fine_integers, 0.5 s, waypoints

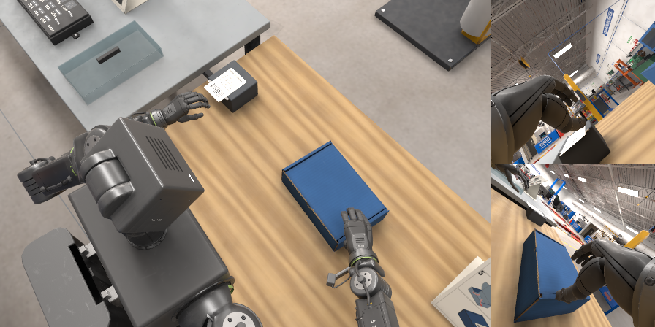R 452 -114 940, 24 40 -88, 45 76 47, 62, tips 13 2 104, 17 76 105, 3 77 105, -10 77 102, -23 78 91. L 336 399 932, 84 -12 -53, -52 9 -85, 31, tips 12 -18 104, 17 -61 105, 3 -61 105, -11 -61 102, -23 -63 92. Base. Camera 89 -294 2034, 21 39 -90, 84 -54 -4
45165,-11410,93970,7748,28239,7049,6171,1283,196,10448,1717,7596,10531,324,7657,10541,-1026,7655,10244,-2305,7762,9077,33612,39926,93201,-14855,17500,-9597,3066,1240,-1751,10421,1738,-6082,10514,346,-6073,10487,-1076,-6148,10200,-2273,-6326,9193,0,0,0

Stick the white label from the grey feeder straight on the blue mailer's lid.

45142,-11431,93977,7751,28240,7065,6115,1284,269,10412,1740,7521,10547,328,7676,10542,-1022,7672,10243,-2308,7841,9082,35590,45707,88849,-16588,14737,-8435,3053,1215,-1750,10425,1736,-6098,10516,347,-6087,10492,-1078,-6140,10199,-2275,-6381,9184,1,-5,0
